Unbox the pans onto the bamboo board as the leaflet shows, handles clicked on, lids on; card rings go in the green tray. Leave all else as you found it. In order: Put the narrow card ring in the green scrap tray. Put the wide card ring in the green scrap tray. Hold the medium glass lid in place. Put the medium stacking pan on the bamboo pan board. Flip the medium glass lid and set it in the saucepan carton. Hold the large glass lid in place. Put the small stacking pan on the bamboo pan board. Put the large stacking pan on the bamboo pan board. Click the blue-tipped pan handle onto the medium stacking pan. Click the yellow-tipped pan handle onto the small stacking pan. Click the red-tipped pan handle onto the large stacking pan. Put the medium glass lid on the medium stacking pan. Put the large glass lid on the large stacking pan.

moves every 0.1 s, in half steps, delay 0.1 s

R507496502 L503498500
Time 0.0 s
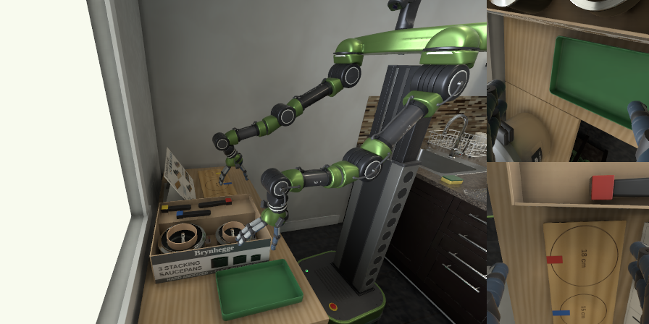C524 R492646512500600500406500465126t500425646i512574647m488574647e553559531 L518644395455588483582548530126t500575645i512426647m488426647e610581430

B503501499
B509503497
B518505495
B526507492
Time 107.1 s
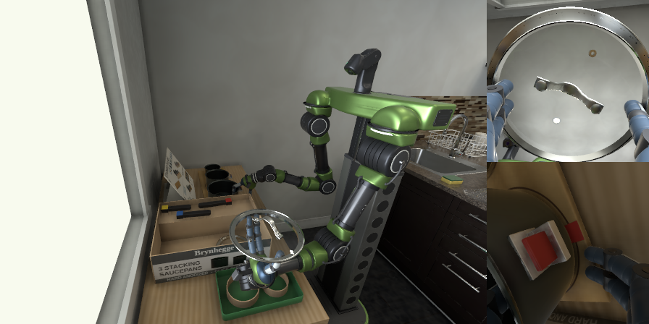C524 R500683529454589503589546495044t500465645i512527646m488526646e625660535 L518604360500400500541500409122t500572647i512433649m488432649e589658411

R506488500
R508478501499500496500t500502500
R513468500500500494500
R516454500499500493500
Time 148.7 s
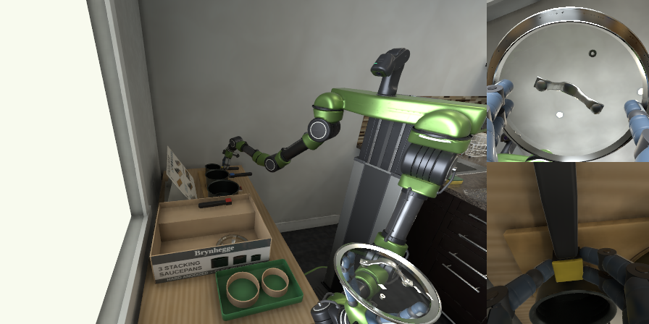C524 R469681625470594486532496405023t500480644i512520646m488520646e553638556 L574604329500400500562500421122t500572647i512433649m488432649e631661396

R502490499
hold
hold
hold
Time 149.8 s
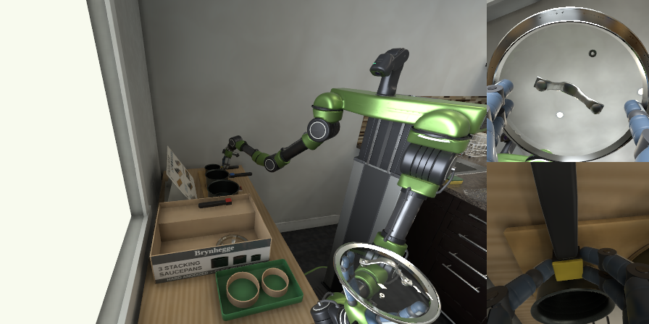C524 R469680624471595485532495405026t500478645i512521646m488522646e553638556 L574604329500400500562500421122t500572647i512433649m488432649e631661396

Rt500497500i500503500m500503500
R502496499t500495500i500505500m500505500
R503482500t500495500
R503466500i500503500
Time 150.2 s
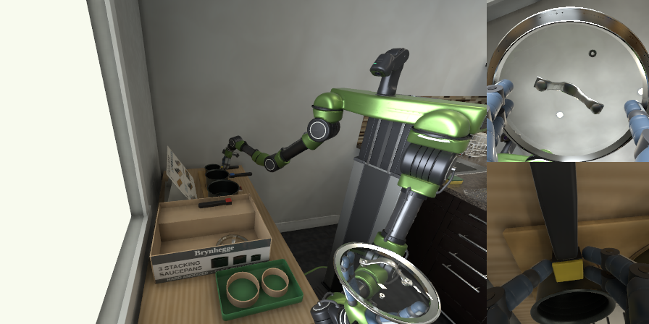C524 R469680624471595485532495405035t500474645i512525647m488526647e552638556 L574604329500400500562500421122t500572647i512433649m488432649e631661396

R503446500i500502500
R503432500t500499501
R503434500
R503448500
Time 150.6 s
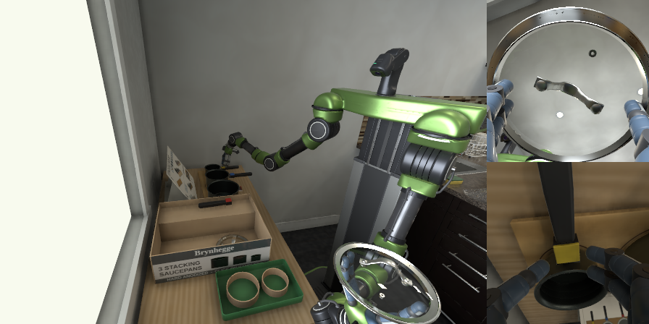C524 R469672625471595485532495405039t500471645i512528647m488528647e552636557 L574604329500400500562500421122t500572647i512433649m488432649e631661396

R502468499
hold
hold
R504498499
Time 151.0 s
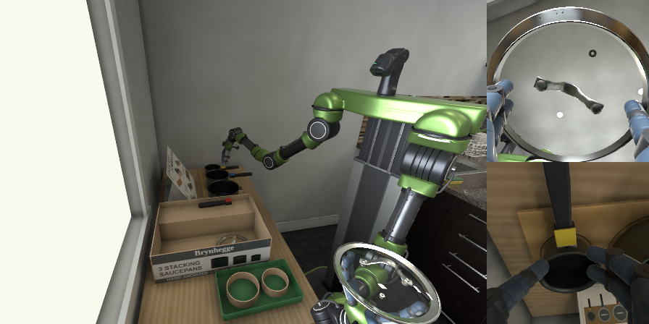C524 R469665624471595485532495405040t500471646i512528647m488528647e550635558 L574604329500400500562500421122t500572647i512433649m488432649e631661396

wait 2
R503492500 L503492500
R503484500e497484500 L503482500e499486498
R503470500e499472498 L503470500e499472498
R503460500e499458498 L504458499e499458498
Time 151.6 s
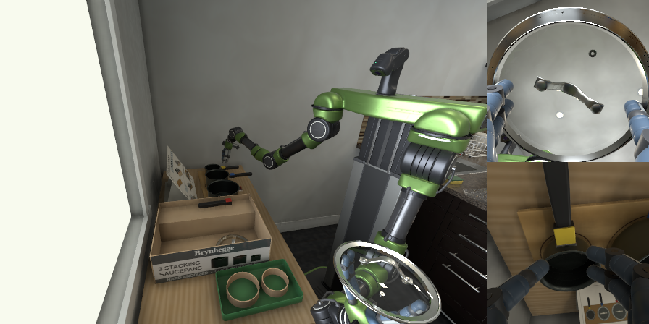C524 R469663624471595485532495405040t500471646i512528647m488528647e550634558 L574602329500400500562500421122t500572647i512433649m488432649e631661396

R504450499e499452498 L504450499e499452498
R503442497e497448500 L504440499e499450498
R502438499e496448501 L504438499e499450498
R502442499e496448501 L504442499e499452498
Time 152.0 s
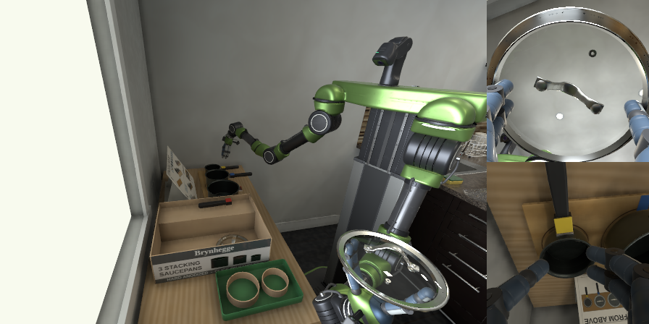C524 R469654624471595485532495405040t500471646i512528647m488528647e551626558 L574593329500400500562500421122t500572647i512433649m488432649e631652396

R503446500e498450501 L503448500e499452498
R503448500e500450500 L503448500e499452498
R503452500e500452500 L503450500e499452498
R503450500e499452498 L504448499e499452498
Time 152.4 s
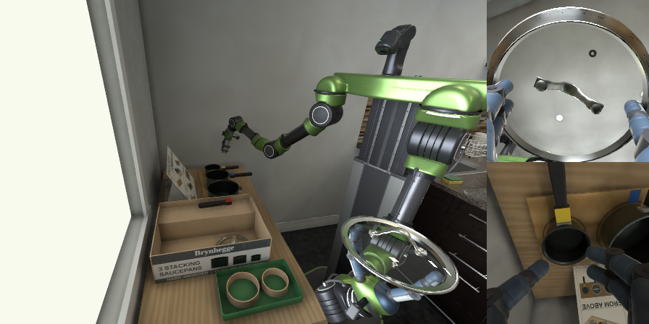C524 R469645624471595485532495405040t500471646i512528647m488528647e550617558 L574584329500400500562500421122t500572647i512433649m488432649e631644396

R504452499e499452498 L504452499e499452498
R504448499e499450498 L504448499e499450498
R504448499e499450498 L503448500e499450498
R502448499e497450500 L503448500e499450498
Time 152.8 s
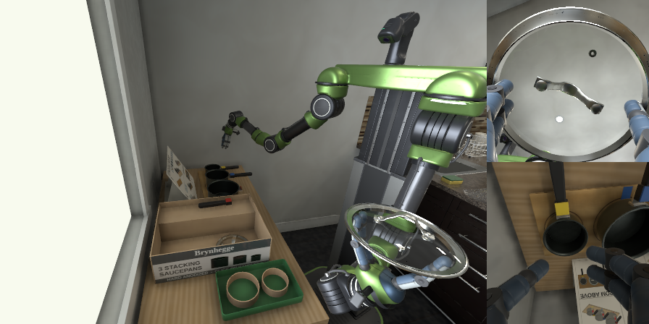C524 R469636624471595485532495405040t500471646i512528647m488528647e550608558 L574575329500400500562500421122t500572647i512433649m488432649e631635396

R502450499e497450500 L503448500e499452498
R503452500e499452498 L504452499e499452498
R503452500e500452500 L504452499e499452498
R504452499e500452500 L504452499e499452498
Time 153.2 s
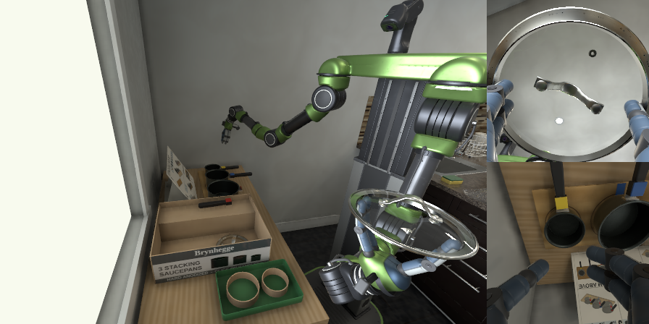C524 R469627624471595485532495405040t500471646i512528647m488528647e550599558 L574566329500400500562500421122t500572647i512433649m488432649e631626396

R504450499e499450498 L504448499e499450498
R504446499e499448498 L504446499e499450498
R503446500e497448500 L504446499e499450498
R503448500e497450500 L503448500e499450498
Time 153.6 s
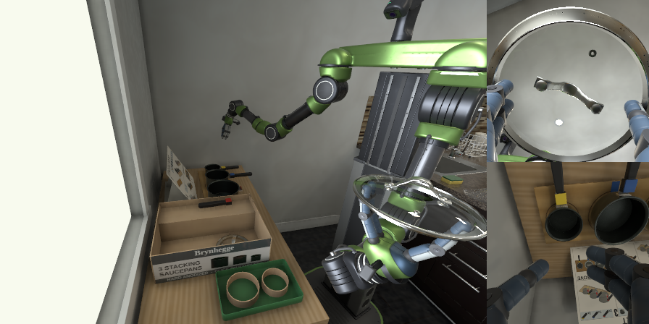C524 R469618624471595485532495405040t500471646i512528647m488528647e550590558 L574557329500400500562500421122t500572647i512433649m488432649e631617396

R503454500e499452498 L503452500e499450498
R503460500e500452497 L503458500e499450498
R504470499e500462497 L504470499e499460498
R503482497e500478497 L504482499e499476498
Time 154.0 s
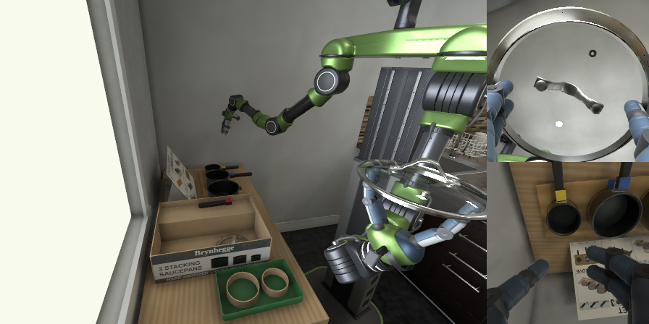C524 R469610625471595485532495405040t500471646i512528647m488528647e550581558 L574549329500400500562500421122t500572647i512433649m488432649e631608396

R503492497 L504490499
hold
hold
hold
R503496497498502501500m500501500
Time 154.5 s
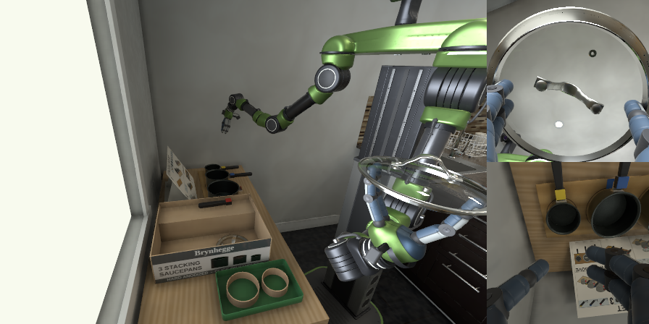C524 R469609624471595485532495405040t500471646i512528647m488528647e551579558 L574548329500400500562500421122t500572647i512433649m488432649e631605396

R501502486494508502500t500491500i500509500m500509500 L504496499
R497512469485516505500t500483500i500517500m500517500
R486522441472530508500t500476500i500524500m500524500
R476530417462544511500t500474500i500527500m500527500
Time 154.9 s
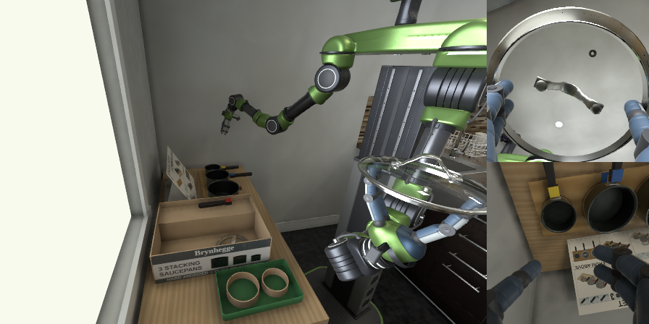C524 R468611621468593482525490404063t500459646i512539647m488539647e551580557 L574548329500400500562500421122t500572647i512433649m488432649e631605396

R469534400456554514500t500477500i500523500m500523500
R466536392454560514500t500485499i500516499m500516499
R463532389452562512500t500492499
R460528389451562510500
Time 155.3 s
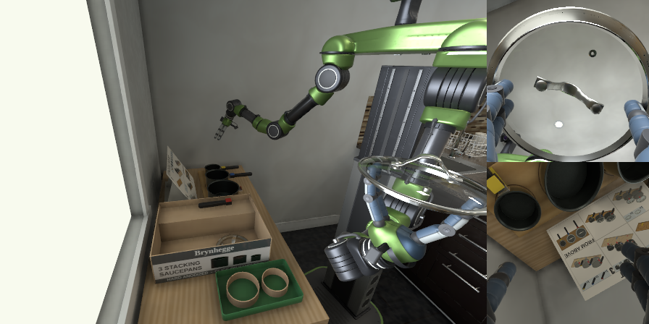C524 R461618600450582470490461409117t500432646i512567647m488567647e552586548 L574548329500400500562500421122t500572647i512433649m488432649e631605396

R460522392453564509500
R460522392453564506500
R464520391454566505500
R467522391454566502500
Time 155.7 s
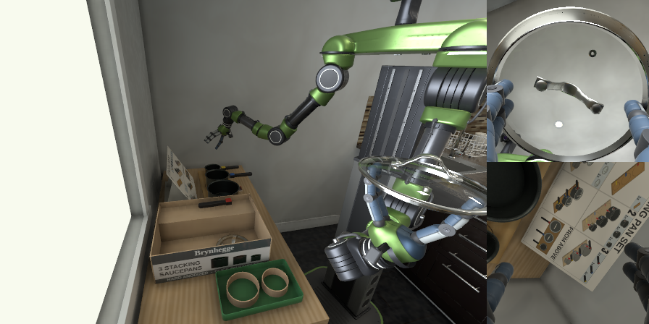C524 R453622582436571471463438431119t500431646i512568646m488568646e553590541 L574548329500400500562500421122t500572647i512433649m488432649e631605396

R474522390456566498500
R480524391456566495500
R486524391457568492500
R494528392458568488500
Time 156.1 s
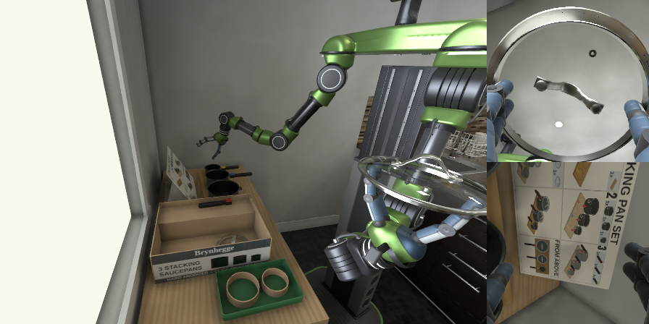C524 R448626562427566482440425471120t500431646i512568646m488568646e555594532 L574548329500400500562500421122t500572647i512433649m488432649e631605396

R503530390459566483500
R513534389460566479500
R521536387462566474500
R531538386464564470500
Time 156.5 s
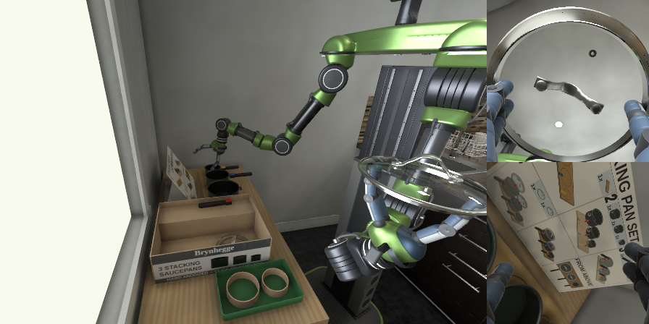C524 R449634539431572498429433525120t500431646i512568646m488568646e557597522 L574548329500400500562500421122t500572647i512433649m488432649e631605396

R541538385466564466500
R551538388469562461500
R559538388471560457500
R566534390474560454500
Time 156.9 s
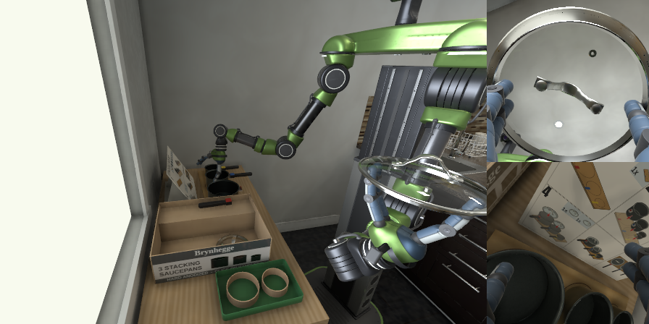C524 R456640521448585505433455559120t500431646i512568646m488568646e558599517 L574548329500400500562500421122t500572647i512433649m488432649e631605396

R574532389478558450500
R578528394481556448500
R578522401483552446500
R576516411485548449500
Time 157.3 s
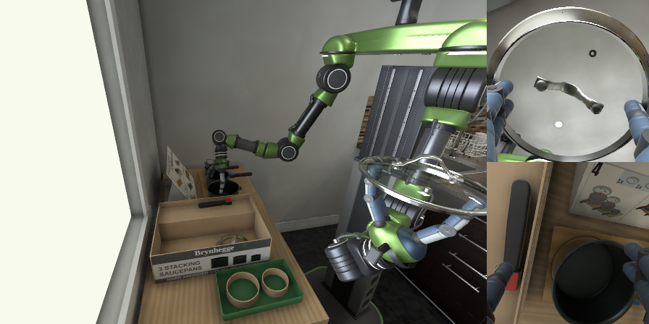C524 R470647501479598507451483585120t500431646i512568646m488568646e559599511 L574548329500400500562500421122t500572647i512433649m488432649e631605396

R562510431488538458500
R545506454492528470500
R524502476496514483500
hold
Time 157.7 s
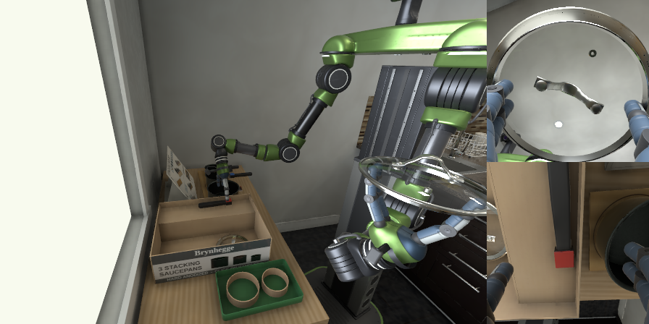C524 R481649488505600503469499595120t500431646i512568646m488568646e559599508 L574548329500400500562500421122t500572647i512433649m488432649e631605396

hold
hold
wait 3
R501498504
hold
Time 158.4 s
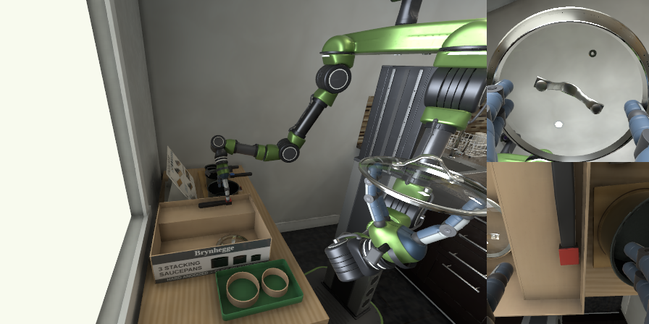C524 R482649488507600502470500595120t500431646i512568646m488568646e559599508 L574548329500400500562500421122t500572647i512433649m488432649e631605396

hold
hold
Ri500504500m500504500
Ri500512496m500512496
Ri500514495m500513495
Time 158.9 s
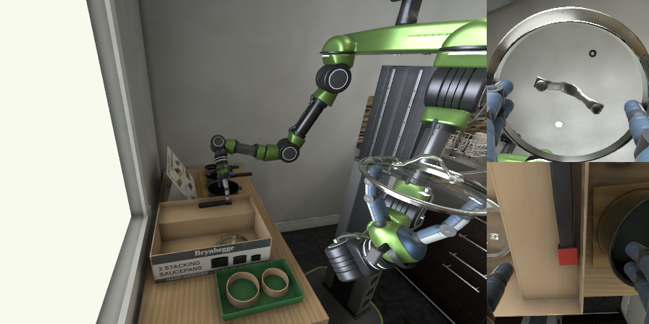C524 R481649488507600502470500595123t500431646i512571646m488571646e559599508 L574548329500400500562500421122t500572647i512433649m488432649e631605396

Ri500513495m500513495
Ri500509496m500509496
Ri500508497m500507497
Ri500507497m500507497
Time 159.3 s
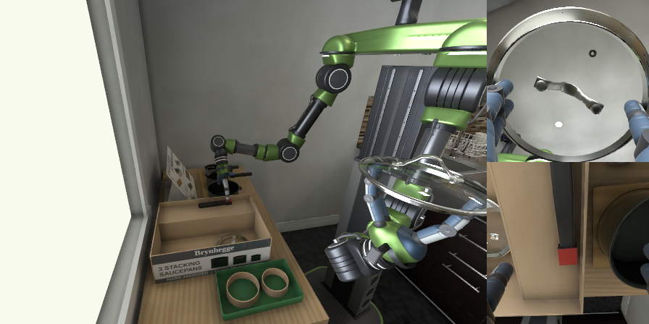C524 R481649488507600502470500595126t500431646i512587640m488586640e559599508 L574548329500400500562500421122t500572647i512433649m488432649e631605396

hold
Ri500502499
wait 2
R514504480500502500500
R526512457
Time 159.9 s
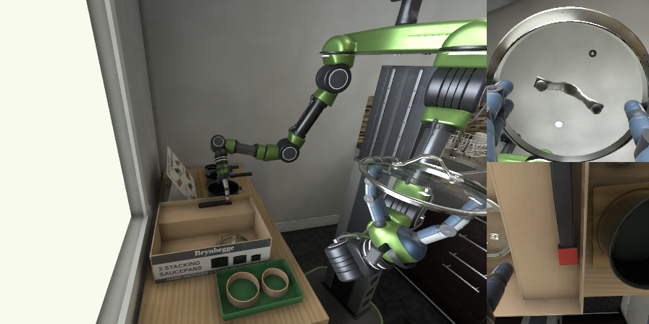C524 R481649488507600502470500595126t500431646i512592638m488591638e559599508 L574548329500400500562500421122t500572647i512433649m488432649e631605396

R541520425
R548526409498502501500
R546534413
R536538432498502501500
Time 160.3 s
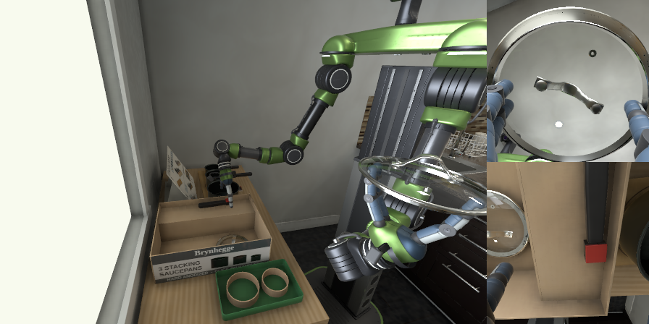C524 R487652477507600502471500596126t500431646i512592638m488591638e564601505 L574548329500400500562500421122t500572647i512433649m488432649e631605396

R523536462
R511530485
R504524499
R503520503
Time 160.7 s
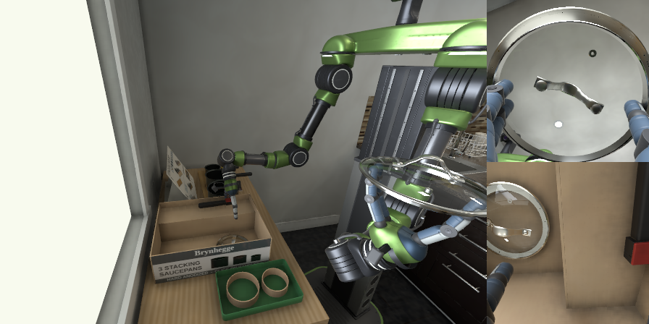C524 R492659467507600502472500596126t500431646i512592638m488591638e568603503 L574548328500400500562500421122t500572647i512433649m488432649e631605396

R501514502
R503508497
R505506488i500500499
R509504477i500501498
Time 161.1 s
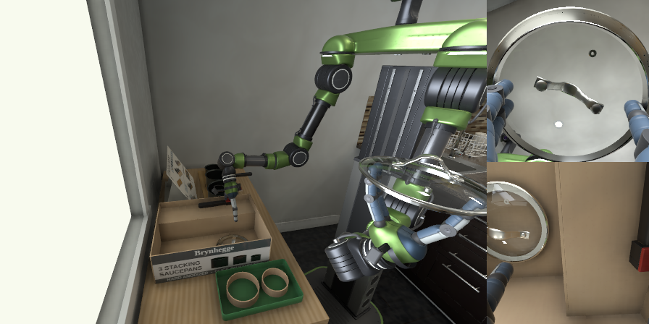C524 R492662467506600502472499596126t500431646i512593637m488592637e568603503 L574548329500400500562500421122t500572647i512433649m488432649e631605396

R509502468m500498500
R510500462i500495503m500499500
R510500465i500491506m500497501
R509500471i500488509m500495503
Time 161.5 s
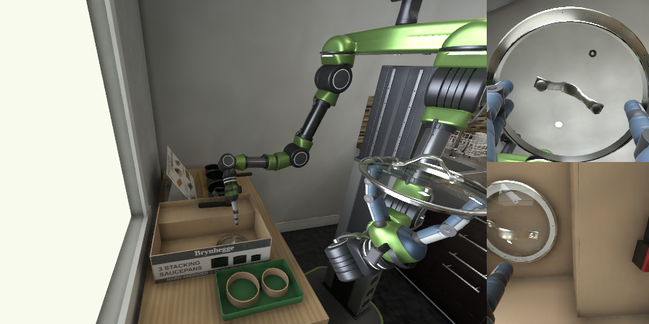C524 R493662461506600503472499596126t500431646i512595634m488593636e568603501 L574548329500400500562500421122t500572647i512433649m488432649e631605396

R507500481
R505498488
R505484496i500496502m500499502
R500468506i500498500m500496504
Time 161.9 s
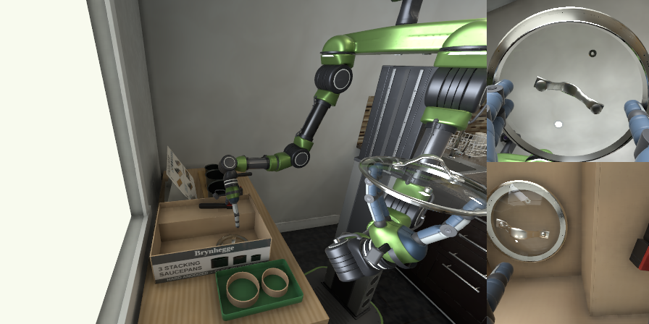C524 R494662458506600503472499596126t500431646i512592638m488590638e569603500 L574548329500400500562500421122t500572647i512433649m488432649e631605396

R483452541i500502498m500500501
R461444581i500502498m500501499
R449450607
R449462610
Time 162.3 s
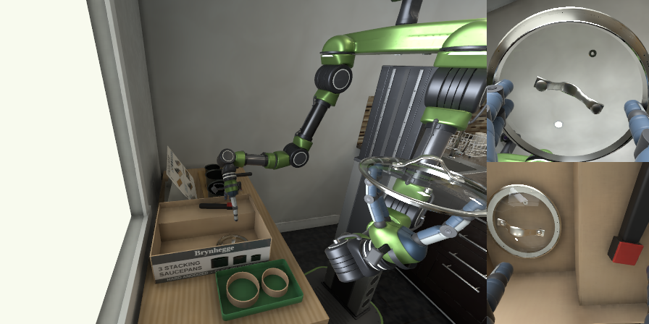C524 R491655464506600502472500596126t500431646i512591637m488590639e567602501 L574548328500400500562500421122t500572647i512433649m488432649e631605396

R466478577i500501500
hold
hold
R503498500
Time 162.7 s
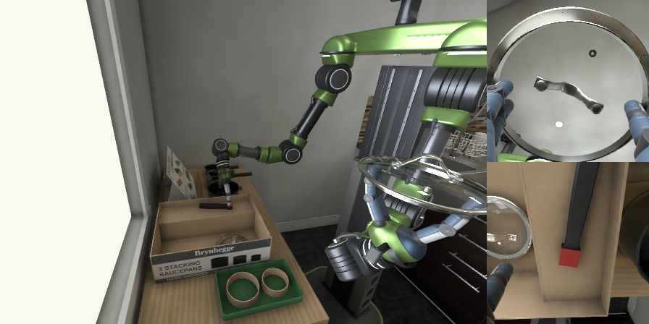C524 R484650478507600501472501596126t500431646i512592637m488591638e561600505 L574548329500400500562500421122t500572647i512433649m488432649e631605396

hold
Rt500510500i500494503m500494503
Rt500520502i500482509m500484508
Rt500528503i500484508
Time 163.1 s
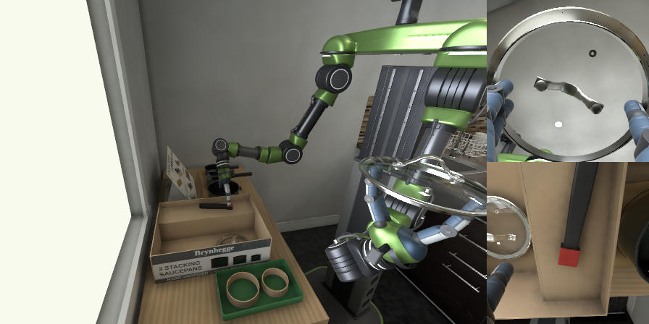C524 R484650478506600502472500596126t500433646i512591638m488590639e561600505 L574548328500400500562500421122t500572647i512433649m488432649e631605396

Rt500527500i500479508m500479508
Rt500520498i500478507m500478507
Ri500478506m500478506
Ri500479504m500480504
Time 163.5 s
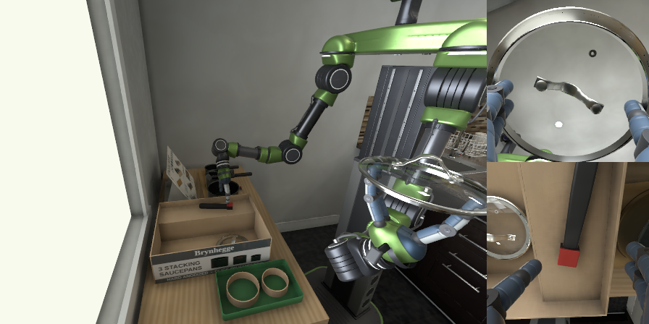C524 R484650478507600502472500596084t500465647i512566648m488566649e561600505 L574548329500400500562500421122t500572647i512433649m488432649e631605396

Ri500484501m500485501
Ri500489500m500490500
Ri500492499m500492499
Ri500493499m500493499
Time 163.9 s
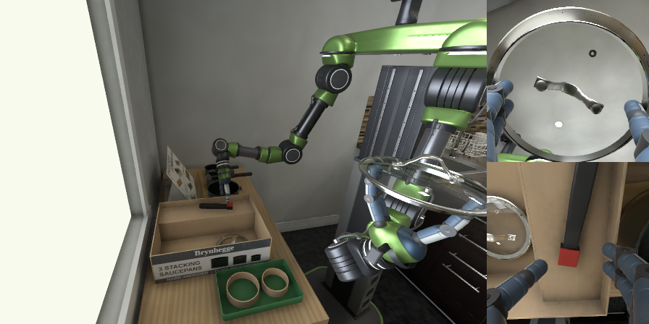C524 R484650478506600502472500596059t500469646i512545652m488546652e561600505 L574548329500400500562500421122t500572647i512433649m488432649e631605396

Ri500493498m500493498
Ri500494498m500494498
Ri500494498m500494498
R503500500500502500500t500501500i500492497m500491497
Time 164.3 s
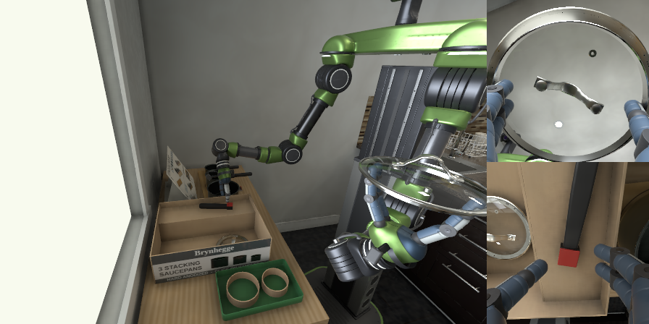C524 R484650478507600502472500596050t500469646i512536650m488537650e561600505 L574548329500400500562500421122t500572647i512433649m488432649e631605396

R507504502500508500500t500502500
R511512504500518500500
R516522507500528500500
R519532507500534500500
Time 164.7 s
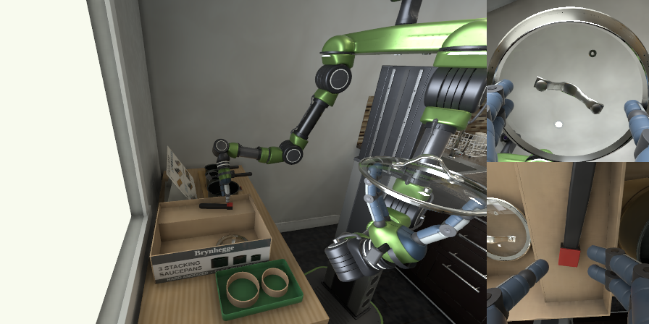C524 R485651478507600502477500597041t500471646i512528647m488529647e563601505 L574548329500400500562500421122t500572647i512433649m488432649e631605396

R518540508500530500500
R515544505500524500500
R508540503
R504532502
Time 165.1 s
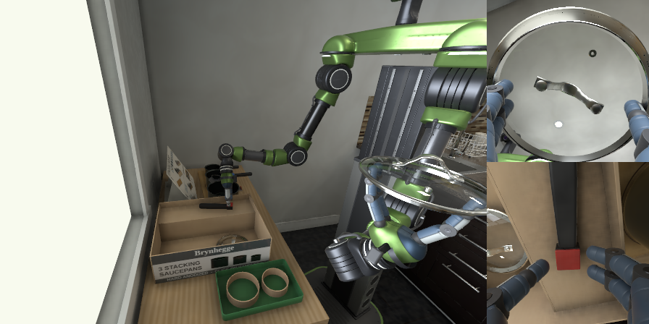C524 R488658480507600500495500600040t500471646i512528647m488528647e569603507 L574548329500400500562500421122t500572647i512433649m488432649e631605396

R501522502
R501514502
R501506502
hold
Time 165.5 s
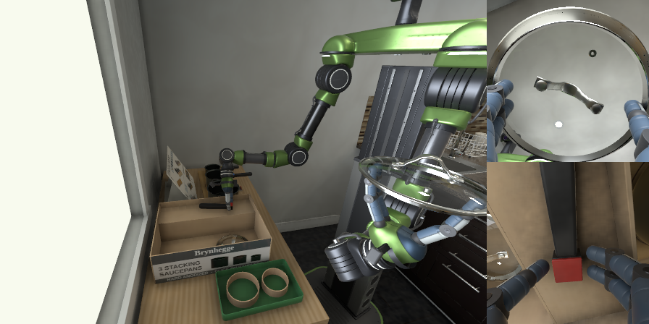C524 R488663480507600500498500600040t500471646i512528647m488528647e569603507 L574548329500400500562500421122t500572647i512433649m488432649e631605396

hold
Rt500505500i500496500m500495500
Rt500512500i500488500m500487500
Rt500503499i500498499m500497499
Rt500512496i500490497m500490497
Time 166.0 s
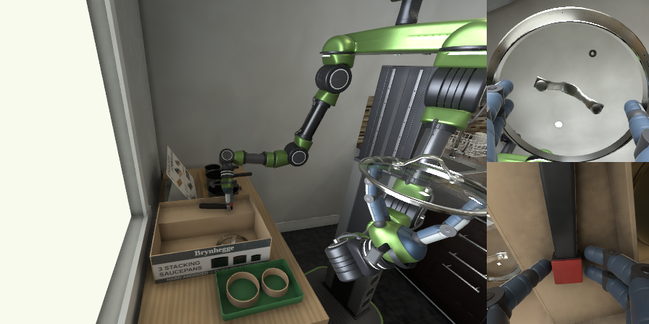C524 R488663480507600500498500600030t500476646i512524647m488523647e569603507 L574548329500400500562500421122t500572647i512433649m488432649e631605396

Rt500522490i500484494m500483493
Rt500528486i500478491m500477491
Rt500526488i500478492
hold
